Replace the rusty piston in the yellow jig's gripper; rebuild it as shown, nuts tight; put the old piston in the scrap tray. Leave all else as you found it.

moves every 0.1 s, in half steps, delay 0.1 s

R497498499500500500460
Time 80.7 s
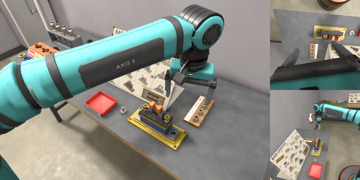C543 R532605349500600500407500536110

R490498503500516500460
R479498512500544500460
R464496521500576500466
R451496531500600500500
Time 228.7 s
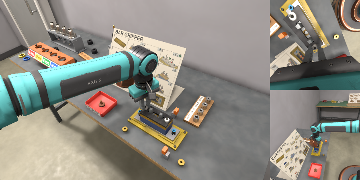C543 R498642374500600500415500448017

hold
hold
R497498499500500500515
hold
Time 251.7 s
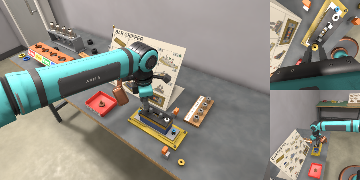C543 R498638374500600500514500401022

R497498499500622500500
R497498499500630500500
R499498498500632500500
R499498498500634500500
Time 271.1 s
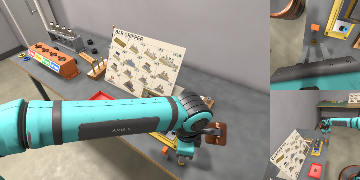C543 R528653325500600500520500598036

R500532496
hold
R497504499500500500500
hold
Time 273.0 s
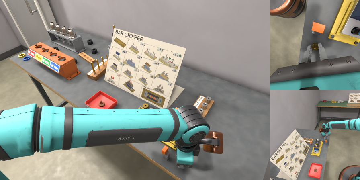C543 R528663324500600500518500598024

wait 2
R497482499
R497462499500496500500
R496428505502480499500
R493402511502460499500
R492392521500430500500
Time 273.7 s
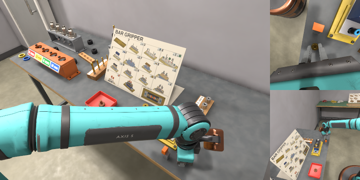C543 R528658325500600500515500599024

R490400529500406500500
R488418535500390500500
R487432536500382500500
R486446539500378500500
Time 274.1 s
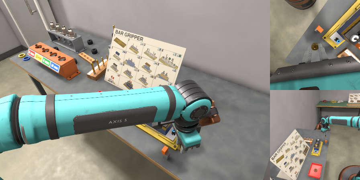C543 R527642329500600500467500594024

R486458539500378500500
R486466539501378502500
R486472539501378502500
R488476538501378502500
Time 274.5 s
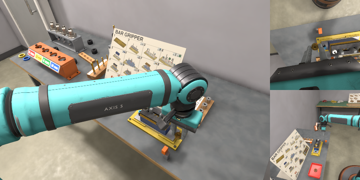C543 R525634336501600500413501550024

R486478539500376500500
R486482539500376500500
R485484537500376500500
R486488539500378500500
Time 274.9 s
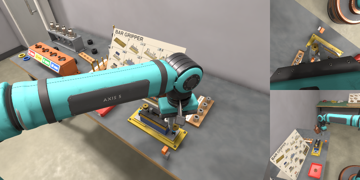C543 R523631342500600500402500480024

R486490539500378500500
R486492539500378500500
R486492539500376500500
R486494539501376502500
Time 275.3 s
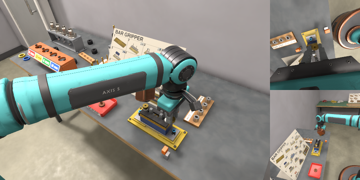C543 R521629349501600500440500420024

R486494539500380500500
R487496533500394500500
R490496527500412500500
R493498516500444500500
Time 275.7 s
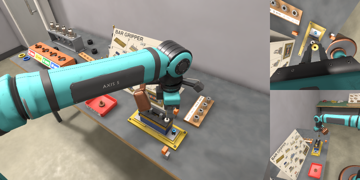C543 R519629356500600500505500400024

R495498508500472500500
hold
hold
hold
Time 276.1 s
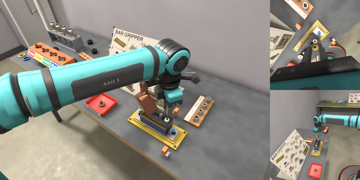C543 R518629358500600500530500404024

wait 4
R497508499
R497520499
R497530499500498500500
R499534498
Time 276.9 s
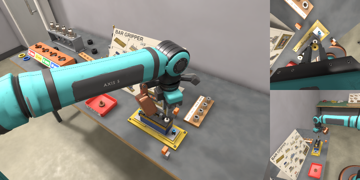C543 R518631358500600500530500404024

R499530498
R497524499
R497518499
R497514499
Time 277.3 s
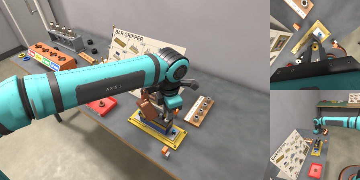C543 R518636358500600500530500405024

hold
hold
hold
R497500499500546500500
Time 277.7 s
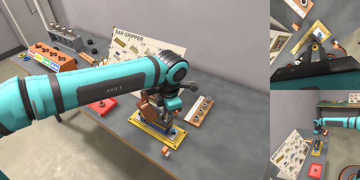C543 R518638358500600500530500405024

R497500499500594500500
R497500499500630500500
R497498499500640500500
R497498499500642500500
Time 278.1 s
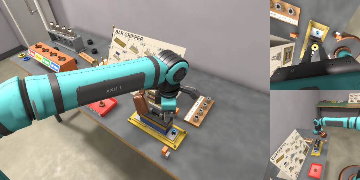C543 R518638358500600500480500402024

R497498499500642500500
R497498499500642500500
R497498499500642500500
R497498499500644500500
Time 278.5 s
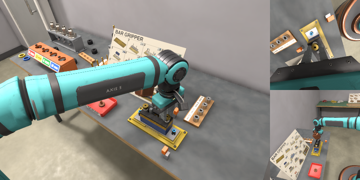C543 R518638358500600500414500449024

R497498499500644500500
R497498499500642500500
R497498499500642500500
R497498499500642500500
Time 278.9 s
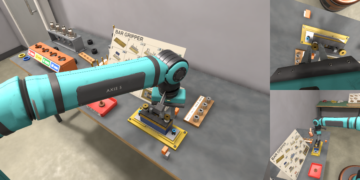C543 R519638358500600500405500530024

R497498499500642500500
R497498499500642500500
R497498499500642500500
R497498499500644500500
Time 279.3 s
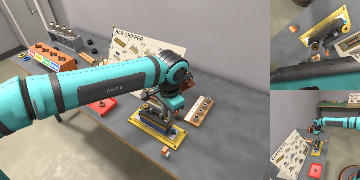C543 R519638358500600500458500591024

R497498499500644500500
R497498499502642499500
R497498499502642499500
R497498499500642500500
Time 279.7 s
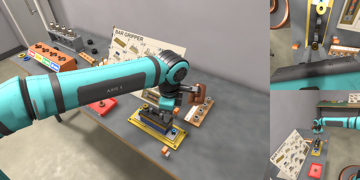C543 R519638358500600500539500592024

R497498499500642500500
R497498499500642500500
R497498499500644500500
R496498500500644500500
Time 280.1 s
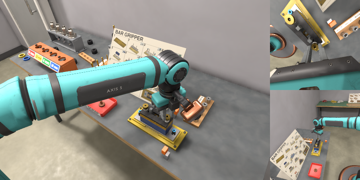C543 R519638358500600500595500533024

R496498500500642500500
R497498499500642500500
R497498499500634500500
R497498499500596500500
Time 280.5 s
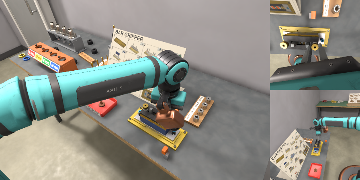C543 R518638358500600500588500452024

R497498499500552500500
hold
hold
hold
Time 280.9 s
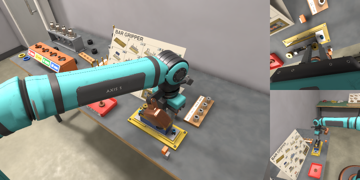C543 R518638358500600500568500426024

hold
R497498499500500500510
R497498499500500500504
hold
hold
